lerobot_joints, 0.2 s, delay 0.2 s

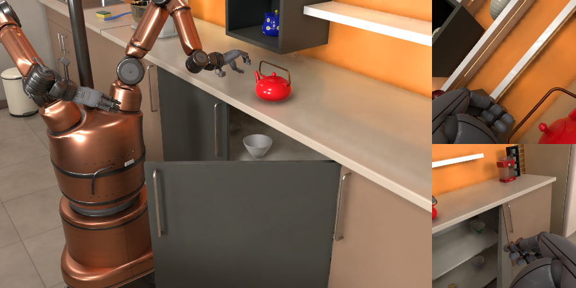R joints 7 12 2 109 -137 -64 141, 395 -87 1102, -50 65 -57, 83 54 -11, 81, tips 13 -10 103, 18 89 104, 3 90 105, -11 90 102. L joints 60 7 39 133 62 -88 -39, 315 527 1067, 3 71 -70, 0 -70 -71, 27, tips 13 -20 104, 18 -59 105, 3 -59 105, -10 -60 102. Torso joints 63. Camera 1790 -591 1685, -74 49 -46, 56 83 -2
{"right_j1.pos": 7.3, "right_j2.pos": 11.9, "right_j3.pos": 1.6, "right_j4.pos": 109.2, "right_j5.pos": -136.8, "right_j6.pos": -63.6, "right_j7.pos": 141.1, "right_grip.pos": 100, "right_thumb_x.pos": 12.5, "right_thumb_y.pos": -10.3, "right_thumb_z.pos": 103.3, "right_index_x.pos": 17.8, "right_index_y.pos": 89.0, "right_index_z.pos": 104.3, "right_middle_x.pos": 3.3, "right_middle_y.pos": 89.6, "right_middle_z.pos": 105.3, "right_ring_x.pos": -10.6, "right_ring_y.pos": 89.9, "right_ring_z.pos": 102.2, "left_j1.pos": 59.9, "left_j2.pos": 6.8, "left_j3.pos": 39.0, "left_j4.pos": 133.0, "left_j5.pos": 62.3, "left_j6.pos": -87.9, "left_j7.pos": -38.5, "left_grip.pos": 33, "left_thumb_x.pos": 12.9, "left_thumb_y.pos": -19.9, "left_thumb_z.pos": 104.5, "left_index_x.pos": 17.6, "left_index_y.pos": -59.1, "left_index_z.pos": 105.2, "left_middle_x.pos": 3.5, "left_middle_y.pos": -59.0, "left_middle_z.pos": 105.4, "left_ring_x.pos": -10.5, "left_ring_y.pos": -59.8, "left_ring_z.pos": 102.3, "t1.pos": 62.7}

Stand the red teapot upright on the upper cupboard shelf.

{"right_j1.pos": 7.2, "right_j2.pos": 12.1, "right_j3.pos": 1.6, "right_j4.pos": 109.0, "right_j5.pos": -137.2, "right_j6.pos": -64.3, "right_j7.pos": 141.2, "right_grip.pos": 100, "right_thumb_x.pos": 12.5, "right_thumb_y.pos": -10.3, "right_thumb_z.pos": 103.3, "right_index_x.pos": 17.8, "right_index_y.pos": 89.0, "right_index_z.pos": 104.3, "right_middle_x.pos": 3.3, "right_middle_y.pos": 89.6, "right_middle_z.pos": 105.3, "right_ring_x.pos": -10.6, "right_ring_y.pos": 89.9, "right_ring_z.pos": 102.2, "left_j1.pos": 59.6, "left_j2.pos": 7.0, "left_j3.pos": 38.9, "left_j4.pos": 133.0, "left_j5.pos": 62.6, "left_j6.pos": -88.9, "left_j7.pos": -39.6, "left_grip.pos": 34, "left_thumb_x.pos": 12.9, "left_thumb_y.pos": -19.8, "left_thumb_z.pos": 104.5, "left_index_x.pos": 17.6, "left_index_y.pos": -59.0, "left_index_z.pos": 105.7, "left_middle_x.pos": 3.5, "left_middle_y.pos": -59.2, "left_middle_z.pos": 105.4, "left_ring_x.pos": -10.5, "left_ring_y.pos": -59.7, "left_ring_z.pos": 102.3, "t1.pos": 62.8}
